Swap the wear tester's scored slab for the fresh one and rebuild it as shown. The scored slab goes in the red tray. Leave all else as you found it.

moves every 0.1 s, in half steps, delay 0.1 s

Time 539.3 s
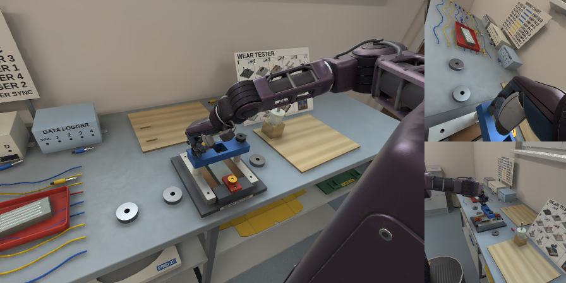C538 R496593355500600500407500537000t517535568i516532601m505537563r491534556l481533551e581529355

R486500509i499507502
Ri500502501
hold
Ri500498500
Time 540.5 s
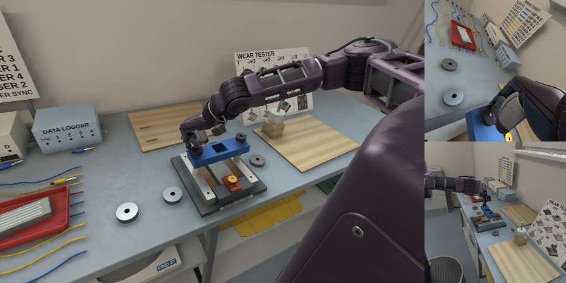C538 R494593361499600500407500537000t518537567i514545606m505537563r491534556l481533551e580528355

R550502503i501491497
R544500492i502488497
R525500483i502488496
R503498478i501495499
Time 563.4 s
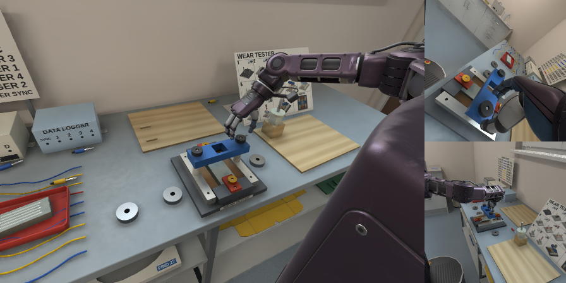C538 R528588376500600501410501456052t513508604i520572605m505573606r491534556l482533551e599529351

Rt500505500i499500500m500498499r500500499l500500499
R498510498i500496500m500495500
R498526498i500495500m500495500
R498530496t500504500m500495500e496510500
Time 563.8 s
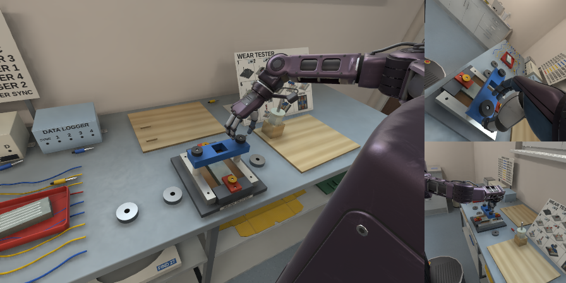C538 R528589376500600501410501456044t513512604i520569605m505569605r491534555l482533550e599529351

R498518498t500504500i500495500m500495500e494504502
Ri500495500m500495500e496498502
Rt500504500i500495500m500495500
Rt500504500i500494500m500495500
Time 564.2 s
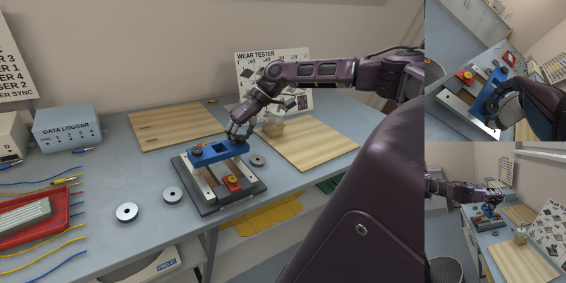C538 R528593376500600500410501456034t513516604i520563606m505562605r491534555l482533550e598531351

Rt500504500i500494500m500495500
Rt500504500i500494500m500495500
Rt500499500i500499500m500495500
Rt501509498i499494498m500496498
Rt502522493i499488496m500491495r500500498l501500498
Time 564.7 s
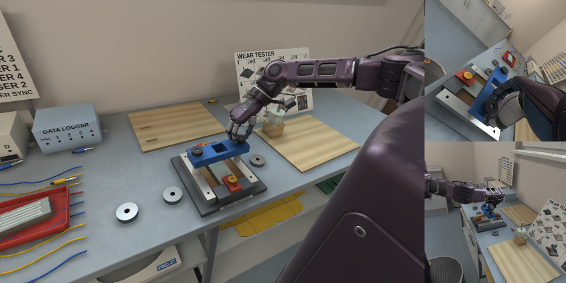C538 R528593376500600500410501456026t512518605i520558606m505556606r491534555l482533550e598530351

Rt503529489i498485495m500488494
R500498496500504500500t502523493i499488497m500490496r500500497
R500498496500516502500l501500498
R500498496500530502500r500500498
R500498496500540500500t504522493r500500498l500500498
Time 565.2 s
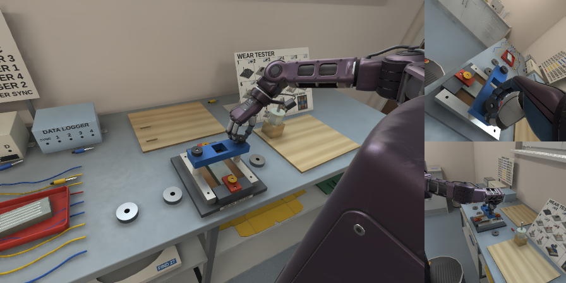C538 R528593376500600500409500459024t512520604i521557605m505556605r491533552l482533547e599530351

R500498496500542500500t505524492i497488496m499489496r500500498l500500498
R500498498500542500500t507522493m499490496r500500498
R500498498500542500500t509525491i497487496m499488495r500501498l500501498
R498498500500544500500t511528490i497486496m500487495e514478495
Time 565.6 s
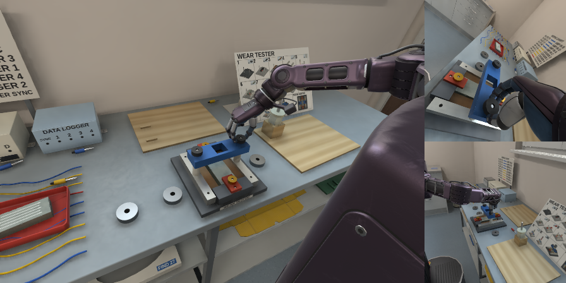C538 R528593376500600500401500485023t507521604i521557605m505556605r492533550l482533545e604529349

R498500498500498500500t512530488i497484495m500486494
Rt513530488r500501499l500501499
Rt514530488
Ri497483494r500501499
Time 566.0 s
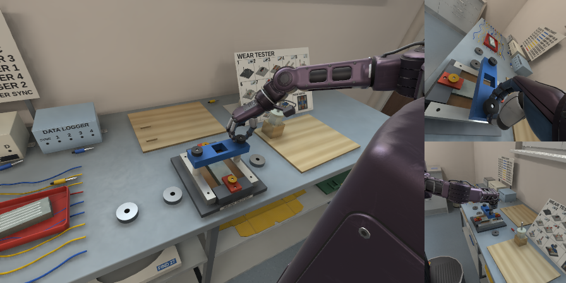C538 R528593376500600500400500491022t508521604i521557605m505556605r492534548l482534543e605528349

hold
Rt511528489i497485495m500488495
R500498496t505513497i498493498m500494498
R500496496t500499500i500501500m500501500
Rt500498500i500503500m500502500
Rt501496500i500504500m500504500
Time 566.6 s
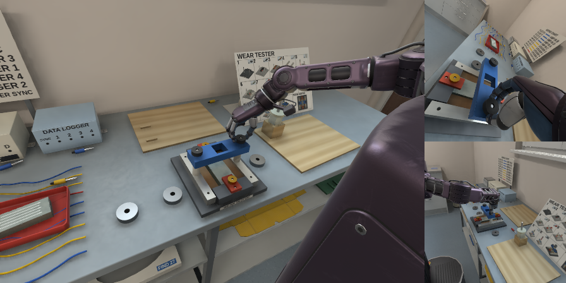C538 R528593376500600500400500490026t508519604i521558605m505557605r492535547l482535543e605528349

Rt503489500i500512500m500512500r500499502l500499502
R498494498t504489500i499509500m500513500r500499505l500498504
R498484498t503493500m500507500l500499503
R498474498t502499500
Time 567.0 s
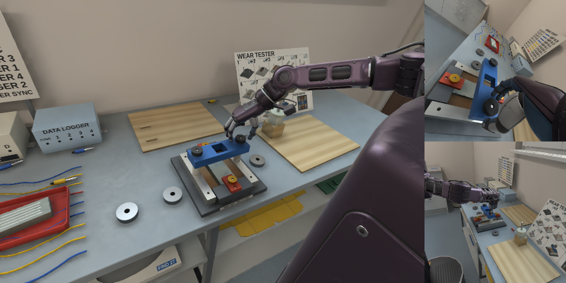C538 R528592376500600500400500490047t511509604i520568606m505569605r492534551l482533546e605528349

R494470494500492500500r500500502l501500501
R487474491500480500500
R467478480500468500500r500500502l500500501
R446482469500464500500l500500501
